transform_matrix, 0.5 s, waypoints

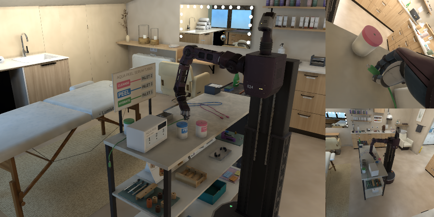R 159 -454 956, 6 -3 -100, 40 92 0, 8, tips 13 30 104, 19 52 105, 5 49 105, -9 35 47, -18 35 43. Base. Camera 1575 700 1713, -67 -65 -35, -69 72 0
matrix: -0.916 0.396 0.057 0.159 0.395 0.918 -0.025 -0.454 -0.062 -0.001 -0.998 0.956; gripper: 0.008; thumb: 0.013 0.030 0.104; index: 0.019 0.052 0.105; middle: 0.005 0.049 0.105; ring: -0.009 0.035 0.047; little: -0.018 0.035 0.043
base: 0.000 0.000 0.000

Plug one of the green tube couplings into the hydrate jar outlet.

matrix: -0.921 0.388 0.038 0.151 0.388 0.922 -0.021 -0.456 -0.043 -0.005 -0.999 0.967; gripper: 0.000; thumb: 0.015 0.050 0.096; index: 0.018 0.043 0.102; middle: 0.004 0.039 0.100
